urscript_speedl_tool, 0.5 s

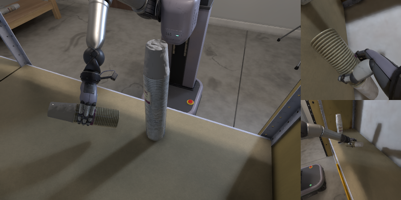R -223 491 383, -35 89 -31, 24 -23 -94, 59, tips 14 4 104, 17 76 105, 3 76 105, -11 77 102. Camera 588, -1 73 68, 100 1 0

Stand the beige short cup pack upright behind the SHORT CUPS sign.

speedl(in_tool([-0.015, -0.057, -0.059, 0.00, -0.71, -0.19]), a=5)
rq_move(114)
set_thumb([0.000, 0.000, 0.000])
set_index([0.000, 0.000, 0.000])
set_middle([0.000, 0.000, 0.000])
set_ring([0.000, 0.000, 0.000])
